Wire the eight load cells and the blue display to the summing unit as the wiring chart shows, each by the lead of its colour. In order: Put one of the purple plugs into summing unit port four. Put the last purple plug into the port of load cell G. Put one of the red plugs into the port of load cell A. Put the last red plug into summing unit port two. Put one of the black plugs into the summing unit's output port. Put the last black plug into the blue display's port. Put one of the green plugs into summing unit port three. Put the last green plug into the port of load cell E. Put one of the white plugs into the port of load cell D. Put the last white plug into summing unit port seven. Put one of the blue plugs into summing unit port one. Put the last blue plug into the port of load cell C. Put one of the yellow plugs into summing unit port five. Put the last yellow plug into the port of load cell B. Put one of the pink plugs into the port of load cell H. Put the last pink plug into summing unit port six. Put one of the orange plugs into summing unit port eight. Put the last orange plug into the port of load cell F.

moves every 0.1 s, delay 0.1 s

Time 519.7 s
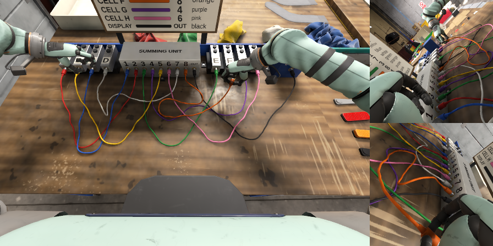C563 R542613346499600500405499532002t516528590i515547592m506537553e612567285 L420597348529595509409530472014t514479590i514442592m505464562e373558269 E500557

R508508504500479500500
R504513512499489499500
R501509509
R500502502500499500500
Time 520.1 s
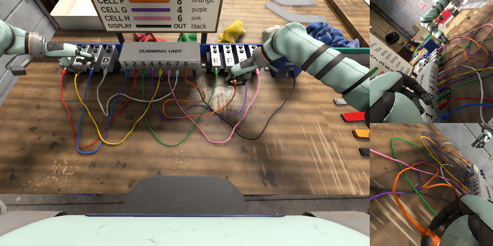C563 R545617348499600500400499501002t516528590i515547592m506538553e606570289 L420597348529595509409530472014t514479590i514442592m505464562e373558269 E500557

R501498499501500500500
hold
R501499501
R501503510498500500500
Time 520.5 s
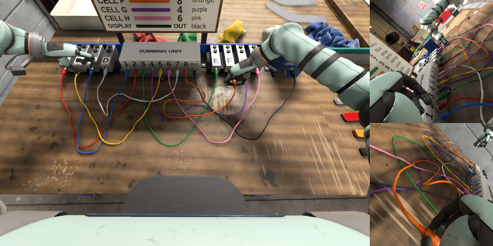C563 R545617349500600500400500500003t516528590i515547592m506538553e606570289 L420597348529595509409530472014t514479590i514442592m505464562e373558269 E500557

R500506521496499500500
R499507526495498499500
R499506525496499499500
R500503519
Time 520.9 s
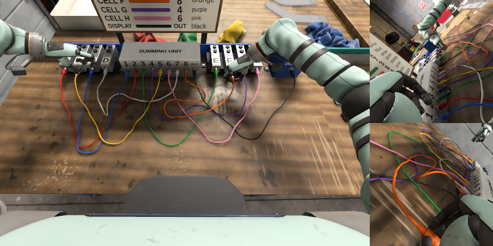C563 R545620357500600494400500498003t516528590i515547592m506538553e597571296 L420597348529595509409530472014t514479590i514442592m505464562e373558269 E500557

R501500514
R501498511
R501498509
R501498510
